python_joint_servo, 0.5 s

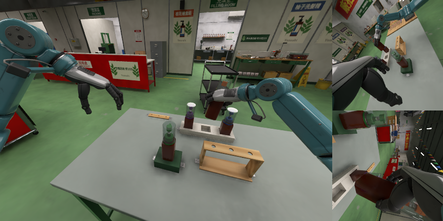R joints 83 24 -47 78 70 -58 -61, 706 -87 1062, 72 6 -69, 5 99 13, 50, tips 16 13 124, 24 78 125, 7 77 125. L joints 80 63 -24 107 104 -101 -10, 441 310 1123, 0 0 -100, -58 82 0, 78, tips 15 0 125, 24 -93 126, 7 -94 126. Torso joints 239. Base. Head 15 32. Camera 183 23 1315, 82 22 -53, 26 -97 0
right.servo_j([1.446, 0.417, -0.812, 1.353, 1.220, -1.008, -1.063])
right.gripper.move(0.050)
right.move_thumb(0.016, 0.013, 0.124)
right.move_index(0.024, 0.078, 0.125)
right.move_middle(0.007, 0.077, 0.125)
left.servo_j([1.404, 1.103, -0.428, 1.868, 1.813, -1.767, -0.169])
left.gripper.move(0.078)
left.move_thumb(0.015, 0.000, 0.125)
left.move_index(0.024, -0.093, 0.126)
left.move_middle(0.007, -0.094, 0.126)
torso.move(0.239)
base.move(0.000, 0.000, 0.000)
head.move(0.263, 0.559)

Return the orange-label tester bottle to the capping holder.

right.servo_j([1.395, 0.364, -0.880, 1.241, 1.148, -0.869, -1.299])
right.gripper.move(0.035)
right.move_thumb(0.018, 0.043, 0.118)
right.move_index(0.023, 0.062, 0.122)
right.move_middle(0.006, 0.062, 0.121)
left.gripper.move(0.079)
head.move(0.263, 0.561)
